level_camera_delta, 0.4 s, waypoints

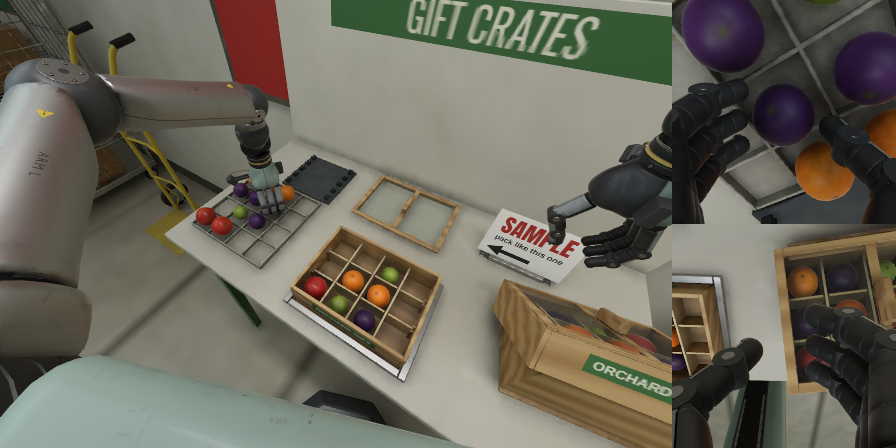R 381 331 237, 0 100 -1, 89 0 -45, 30, tips 0 -24 144, 23 23 146, 0 23 146, -23 23 146. L -198 556 552, 0 100 -1, -37 0 93, 51, tips 0 35 144, 23 -33 147, 0 -34 147, -23 -33 146. Base. Camera 608, 0 77 64, 100 0 0

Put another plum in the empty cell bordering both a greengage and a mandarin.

R500500500500500500501t500499500i500500500m500500500r500500500 L500510500500499499479t500489499i500506500m500507500r500506500 B500500500
